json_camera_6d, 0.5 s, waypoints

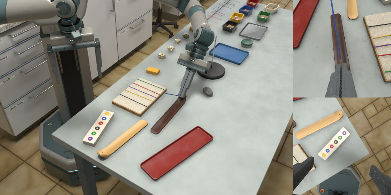R -229 -73 1023, 0 76 65, -97 17 -20, 128. L 150 -13 1287, -35 93 12, -82 -36 43, 1. Camera 863, 0 -76 -65
{"right": {"position": [-0.229, -0.073, 1.023], "rotation": [0.258, 0.624, -0.737, -0.966, 0.166, -0.198], "gripper": 0.128}, "left": {"position": [0.150, -0.013, 1.287], "rotation": [-0.447, -0.053, -0.893, -0.825, -0.362, 0.435], "gripper": 0.001}}

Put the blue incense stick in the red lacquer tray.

{"right": {"position": [-0.230, -0.073, 1.023], "rotation": [0.258, 0.624, -0.738, -0.966, 0.167, -0.197], "gripper": 0.128}, "left": {"position": [0.138, -0.007, 1.238], "rotation": [-0.491, 0.008, -0.871, -0.806, -0.382, 0.451], "gripper": 0.005}}
